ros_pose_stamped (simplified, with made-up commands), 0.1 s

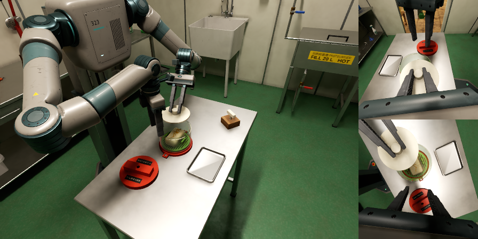R 469 -144 165, 1 0 -100, 88 -48 0, 63. L 454 5 155, 20 -69 -70, -96 -28 0, 29. Camera 919 -607 700, -46 64 -62, 83 56 -5
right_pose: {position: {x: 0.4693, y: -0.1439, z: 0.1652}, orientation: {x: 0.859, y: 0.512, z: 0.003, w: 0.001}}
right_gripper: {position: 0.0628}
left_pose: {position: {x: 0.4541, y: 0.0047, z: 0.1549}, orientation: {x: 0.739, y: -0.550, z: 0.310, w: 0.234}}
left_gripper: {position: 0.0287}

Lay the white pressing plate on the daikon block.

right_pose: {position: {x: 0.4598, y: -0.2001, z: 0.1590}, orientation: {x: 0.933, y: 0.359, z: 0.003, w: 0.001}}
right_gripper: {position: 0.0598}
left_pose: {position: {x: 0.4754, y: -0.0373, z: 0.1538}, orientation: {x: 0.748, y: -0.535, z: 0.318, w: 0.229}}
left_gripper: {position: 0.0188}
